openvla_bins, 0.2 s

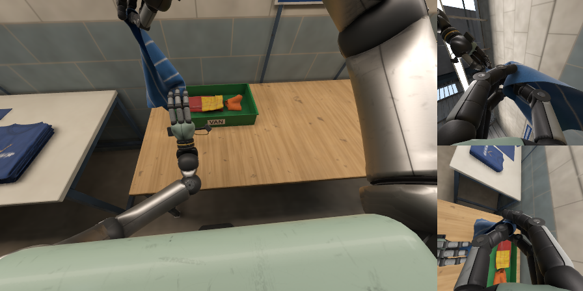R -195 -295 333, -74 6 67, -17 -98 -10, 0, tips 0 -1 143, 23 -5 144, 0 12 150, -23 -5 144. L -130 -164 473, -9 -96 -25, -12 -24 96, 0, tips 0 4 144, 23 3 144, 0 -11 149, -23 1 144. Base. Head -5 55. Camera 657, 0 -57 -82

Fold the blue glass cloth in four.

125 128 127 104 128 122 0 128 128 128 128 128 128 128 128 128 128 128 128 129 127 126 128 128 128 0 128 128 128 128 128 128 128 128 128 128 128 128 128 128 128 128 128
